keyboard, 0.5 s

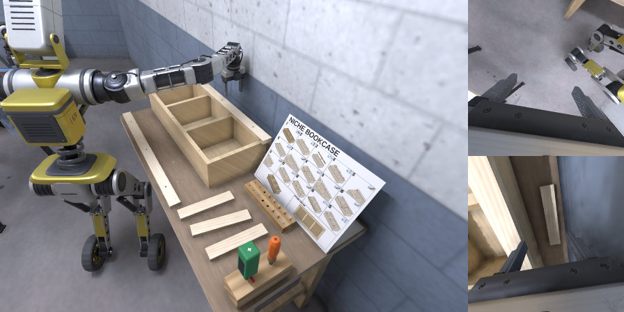R 0 630 1207, 0 100 0, 85 0 53, 78. L -932 537 1134, 0 100 0, 58 0 -81, 110. Base. Camera 810, 0 66 75, 100 -1 0

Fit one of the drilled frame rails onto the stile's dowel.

R> d9 f44 w6 x3
